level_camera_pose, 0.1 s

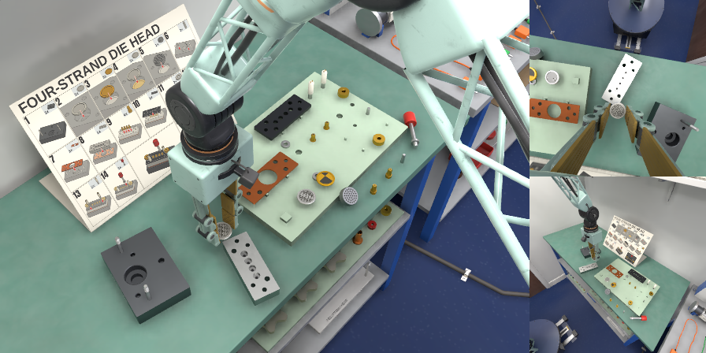R -80 954 619, 1 100 1, -66 2 -75, 38. Camera 1041, 0 79 61, 100 0 0
R480738405501600501434502425038

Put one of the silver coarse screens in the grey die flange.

R467737399500600500434500425000
